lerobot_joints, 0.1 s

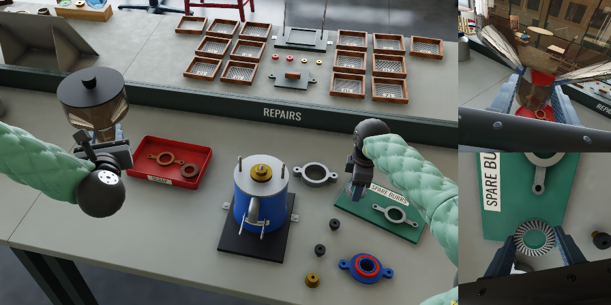R joints 106 42 -123 76 -73 72 -66, 931 -394 58, 0 0 -100, -100 -7 0, 56. L joints 133 36 -121 137 -138 109 -58, 669 179 371, 86 48 -16, 49 -87 0, 47. Torso joints 506. Base. Camera 103 -318 1016, 65 24 -72, 31 -95 -4
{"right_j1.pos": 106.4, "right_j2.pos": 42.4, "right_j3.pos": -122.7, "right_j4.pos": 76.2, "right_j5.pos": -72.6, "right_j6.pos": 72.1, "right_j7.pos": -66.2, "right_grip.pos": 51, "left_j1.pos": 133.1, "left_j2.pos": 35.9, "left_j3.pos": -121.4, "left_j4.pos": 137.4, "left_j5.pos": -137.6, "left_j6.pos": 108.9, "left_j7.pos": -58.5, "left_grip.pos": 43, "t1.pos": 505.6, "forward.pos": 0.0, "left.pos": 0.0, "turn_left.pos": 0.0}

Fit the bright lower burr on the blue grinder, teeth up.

{"right_j1.pos": 109.7, "right_j2.pos": 42.5, "right_j3.pos": -121.8, "right_j4.pos": 78.9, "right_j5.pos": -72.0, "right_j6.pos": 75.1, "right_j7.pos": -63.9, "right_grip.pos": 42, "left_j1.pos": 133.1, "left_j2.pos": 35.9, "left_j3.pos": -121.4, "left_j4.pos": 137.4, "left_j5.pos": -137.6, "left_j6.pos": 108.9, "left_j7.pos": -58.5, "left_grip.pos": 34, "t1.pos": 505.9, "forward.pos": 0.0, "left.pos": 0.0, "turn_left.pos": 0.0}
